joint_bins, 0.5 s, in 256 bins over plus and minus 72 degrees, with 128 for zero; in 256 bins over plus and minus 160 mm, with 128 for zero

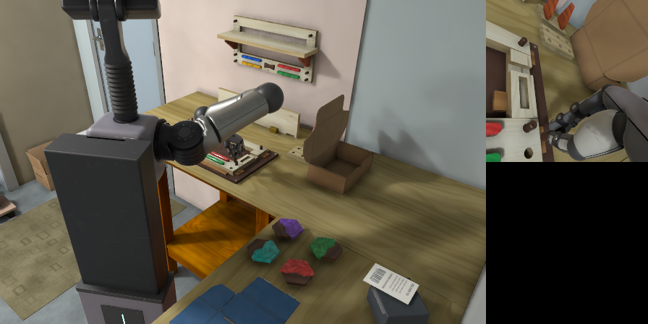R joints 116 49 48 126 -111 -97 149, 415 -224 967, 2 -6 -100, 26 -96 7, 2, tips 13 30 104, 20 42 105, 6 48 105, -8 36 47. Torso joints 827. Base. Camera -839 -466 1728, 84 14 -53, 17 -99 1

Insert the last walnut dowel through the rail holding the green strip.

126 127 128 128 127 128 130 2 128 128 128 128 129 128 128 128 127 128 128 128 129 128 128 128
